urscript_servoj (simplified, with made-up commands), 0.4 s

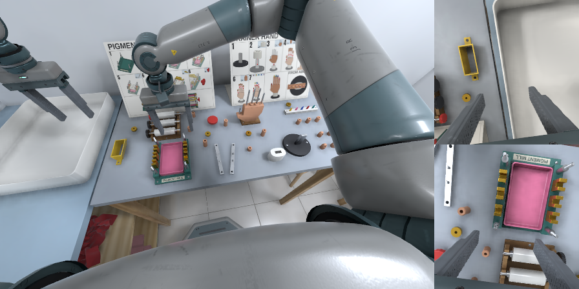R joints 109 7 -105 102 -74 74 -88, 511 69 86, -1 0 -100, 3 100 0, 99. L joints 111 60 -102 101 -79 93 -140, 583 399 147, 1 0 -100, 2 100 0, 80. Torso joints 606. Camera 127 -12 500, 56 -11 -82, -19 -98 0
right: servoj([1.8968, 0.1163, -1.8358, 1.7772, -1.2839, 1.2962, -1.5379])
right: rq_move(59)
left: servoj([1.9296, 1.0396, -1.7789, 1.7642, -1.3803, 1.6291, -2.4510])
left: rq_move(96)
set_torso([0.606])

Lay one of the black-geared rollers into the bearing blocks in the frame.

right: servoj([1.8278, -0.0234, -1.8322, 1.5036, -1.2920, 1.3246, -1.6558])
left: servoj([1.9305, 1.0396, -1.7786, 1.7662, -1.3797, 1.6297, -2.4488])
